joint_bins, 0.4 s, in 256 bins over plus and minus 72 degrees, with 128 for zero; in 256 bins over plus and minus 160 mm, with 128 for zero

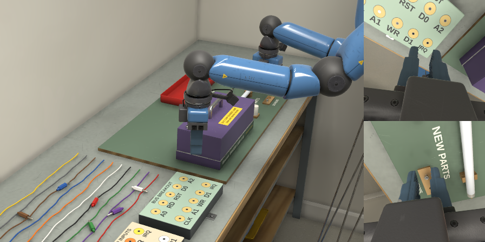R joints 34 -10 111 0 -101 -88, 323 -381 81, 0 0 -100, 81 -59 0, 21. L joints -5 33 67 0 -100 0, 628 167 158, 0 0 -100, -8 -100 0, 20. Torso joints 819. Base. Camera 788 1435 873, -9 -89 -45, -100 8 2

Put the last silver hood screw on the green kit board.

99 136 132 128 116 179 56 128 128 128 128 128 128 53 128 128 128 128
